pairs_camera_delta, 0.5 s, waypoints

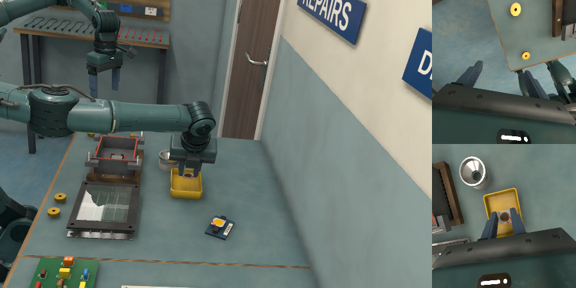R -71 70 1107, -16 61 78, 99 9 14, 27. L -343 -166 1323, -13 89 44, -45 35 -82, 88. Base. Camera 623, 13 -88 -45

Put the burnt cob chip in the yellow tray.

R: position x=-8 y=+24 z=+16 grip=-2 | base forward=+0 left=+0 turn_left=+0.0
